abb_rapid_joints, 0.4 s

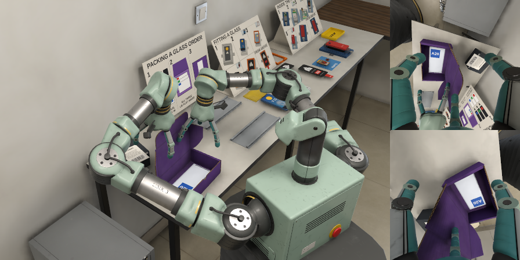R joints 104 15 -91 82 -113 107 70, 549 -14 164, 9 9 -99, -80 60 -2, 142, tips 0 -82 147, 71 41 147, -72 42 147. L joints 114 41 -82 106 -124 129 86, 481 198 270, 22 0 -98, 41 91 10, 124, tips 0 70 146, 61 -35 147, -60 -35 147. Torso joints 257. Base. Camera -509 704 1134, 67 -44 -60, -55 -83 0
T_ROB_R: MoveAbsJ [104.5,14.6,-90.9,81.7,-113.4,106.6,70.4], vmax, fine, tool0;
T_ROB_R: g_MoveTo 142.1;
T_ROB_R: Set_thumb [0.0,-82.0,147.0];
T_ROB_R: Set_index [71.2,41.3,146.8];
T_ROB_R: Set_middle [-71.5,41.7,146.6];
T_ROB_L: MoveAbsJ [114.1,40.7,-81.5,105.6,-124.0,129.2,85.7], vmax, fine, tool0;
T_ROB_L: g_MoveTo 123.9;
T_ROB_L: Set_thumb [0.0,70.0,146.4];
T_ROB_L: Set_index [60.5,-34.9,146.7];
T_ROB_L: Set_middle [-60.4,-35.2,147.0];
Set_torso [256.5];
Set_base [0.0,0.0,0.0];

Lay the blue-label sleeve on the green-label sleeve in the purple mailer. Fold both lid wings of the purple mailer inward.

T_ROB_R: MoveAbsJ [105.2,12.6,-92.0,75.9,-109.9,110.2,64.6], vmax, fine, tool0;
T_ROB_R: Set_thumb [0.0,-81.0,147.1];
T_ROB_R: Set_index [70.7,41.0,146.7];
T_ROB_R: Set_middle [-70.6,40.7,146.6];
T_ROB_L: MoveAbsJ [114.8,39.2,-84.6,88.2,-117.5,124.4,55.9], vmax, fine, tool0;
T_ROB_L: g_MoveTo 124.2;
T_ROB_L: Set_thumb [0.0,70.3,146.3];
T_ROB_L: Set_index [60.2,-35.2,146.6];
T_ROB_L: Set_middle [-60.7,-35.5,146.9];
Set_base [-0.1,0.2,0.0];
